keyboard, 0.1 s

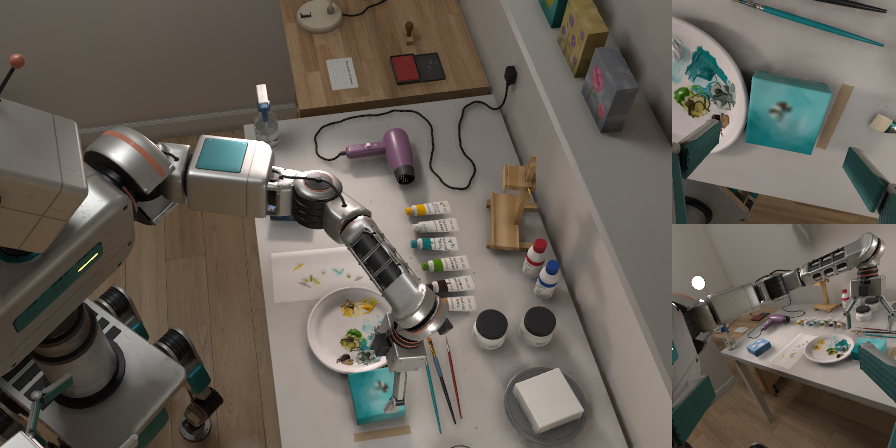R -400 1227 515, 60 21 77, 77 10 -63, 144. L 74 1478 682, -21 98 -3, 18 1 -98, 128. Camera 1586, -1 81 58, 100 1 0

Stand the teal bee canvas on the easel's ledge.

-
